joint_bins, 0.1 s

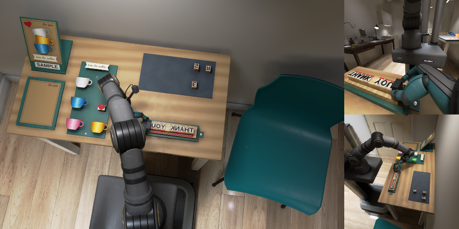R joints -13 52 14 85 155 -102 53, 378 40 843, 0 -74 -67, -100 0 1, 10, tips 16 23 104, 13 54 105, 5 37 53. Torso joints 499. Base. Camera 122 -77 2068, 25 2 -97, 13 -99 1

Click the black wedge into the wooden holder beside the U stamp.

128 128 128 128 128 128 128 0 128 128 128 128 128 128 128 128 128 128 128 128 128
